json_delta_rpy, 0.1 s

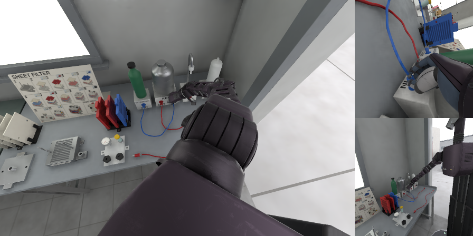R 374 -520 871, 33 -30 -90, 67 74 0, 8, tips 13 30 103, 22 49 106, 5 52 106, -8 36 47, -19 35 42. Base. Head -61 59. Camera 80 -58 1561, 26 -46 -85, -87 -49 0

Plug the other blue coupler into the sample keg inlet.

{"arm": {"position": {"x": -1.9, "y": 3.1, "z": 0.1}, "grip": 0.01, "thumb": {"thumb_x": -0.7, "thumb_y": -3.4, "thumb_z": 2.1}, "index": {"index_x": 0.2, "index_y": 1.8, "index_z": 0.9}, "middle": {"middle_x": 0.2, "middle_y": 1.9, "middle_z": 1.0}}}
